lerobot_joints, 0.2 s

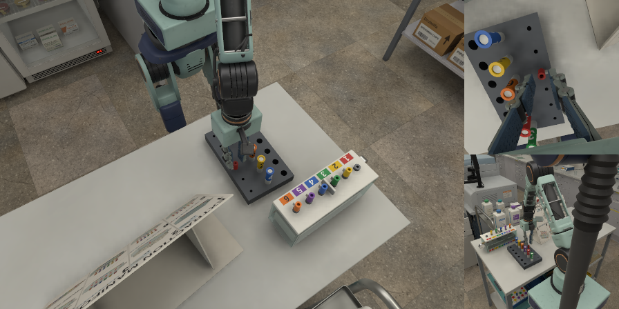R joints 3 37 -14 106 14 38 -23, 495 -121 84, 0 0 -100, -4 -100 0, 26. Torso joints 439. Base. Camera 839 -354 792, -43 28 -86, 54 84 0
{"j1.pos": 3.3, "j2.pos": 37.4, "j3.pos": -14.2, "j4.pos": 106.4, "j5.pos": 13.9, "j6.pos": 37.9, "j7.pos": -23.4, "grip.pos": 19, "t1.pos": 439.1, "forward.pos": 0.0, "left.pos": 0.0, "turn_left.pos": 0.0}

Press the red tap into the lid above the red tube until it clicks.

{"j1.pos": 3.8, "j2.pos": 39.2, "j3.pos": -13.6, "j4.pos": 106.8, "j5.pos": 14.7, "j6.pos": 35.6, "j7.pos": -23.5, "grip.pos": 0, "t1.pos": 439.2, "forward.pos": -0.3, "left.pos": -0.1, "turn_left.pos": 0.0}
